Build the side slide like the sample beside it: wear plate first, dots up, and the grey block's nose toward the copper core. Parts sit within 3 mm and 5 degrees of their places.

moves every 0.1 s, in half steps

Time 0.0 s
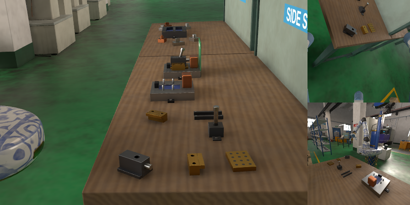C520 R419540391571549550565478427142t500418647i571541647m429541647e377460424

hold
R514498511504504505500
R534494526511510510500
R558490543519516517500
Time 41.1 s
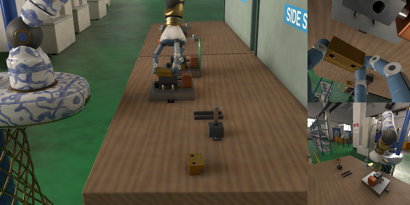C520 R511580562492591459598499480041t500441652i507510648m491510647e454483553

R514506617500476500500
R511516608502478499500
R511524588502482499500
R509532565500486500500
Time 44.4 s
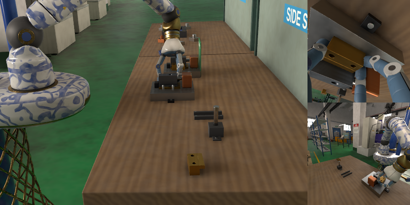C520 R514597587501592460600499500041t500441652i507510648m491509647e460498568

hold
Rt500496499i502493498m495503500
Rt500484496i503492498
Rt500484496i504492498m494501499
Rt500484495i502491497
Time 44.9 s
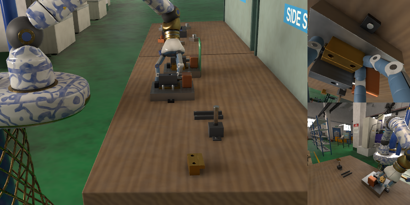C520 R514597588501592460600499500049t500429649i508510647m490509646e460498568

Rt500492498i500490497m494500499
R497498499t500497500i498489497m493500500
Ri498489498
Rt500498500i499490499m491502501
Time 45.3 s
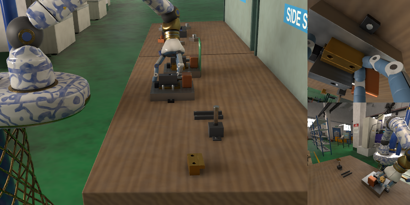C520 R514597588502591459600498500053t500421647i507509646m489508645e460498568

hold
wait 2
R500494496
R503490496
R504480500
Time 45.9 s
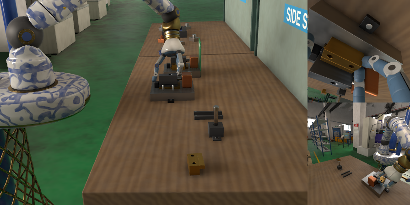C520 R514597588502591460600498500055t500419647i507508647m488508645e460498568

R504468505
R503454505502500499500t500496499i501497499m495507503
R498448501503502496500i501497499m499507503
R498442481504508494500t500496499i501500500m500503502
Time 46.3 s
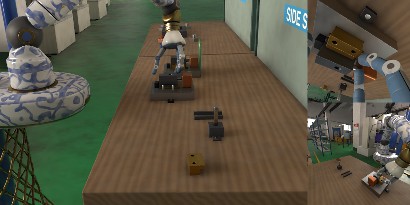C520 R515588588503592460600497499061t500416646i508503646m482513647e458494567

R499452470503510492500t500495498i501501500m500499500
R499476479t500497499i500502500m499498499
Rt500499500m499498499
R500500500t500502500
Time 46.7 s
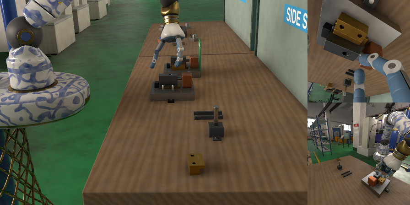C520 R515582584504592462600493495064t500412645i509504646m481512647e455488564

Rt500502501
R498496492501502497500
R498490468503508492500
R498482439505514487500t500501500
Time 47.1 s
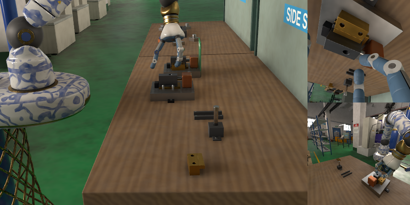C520 R515581582506592462599491492063t500414646i509505646m481512647e454486562

R496476413507520483500
R495476396510524480500
R493478384513528476500
R492484375512530474500
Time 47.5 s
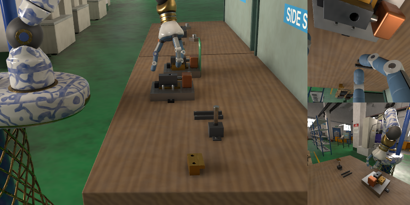C520 R514577562513593467594478475063t500415645i509505646m481512647e445475551

R493488373513530476500
R494492376514530478500
R493496375516530477500
R493498373516530477500
